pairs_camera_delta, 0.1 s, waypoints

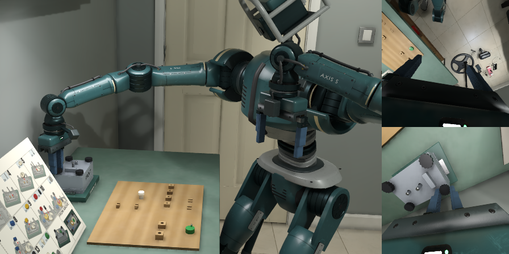R -427 132 1458, -4 95 31, -33 28 -90, 22. L 208 42 1088, -3 95 30, 60 26 -76, 110. Base. Camera 671, 3 -95 -30

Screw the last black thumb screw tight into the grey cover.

R: position x=+0 y=-1 z=+2 rotation rx=-0.4 ry=+12.4 rz=+3.9 grip=-6 | L: position x=+0 y=+0 z=+0 | base forward=+0 left=+0 turn_left=+0.0
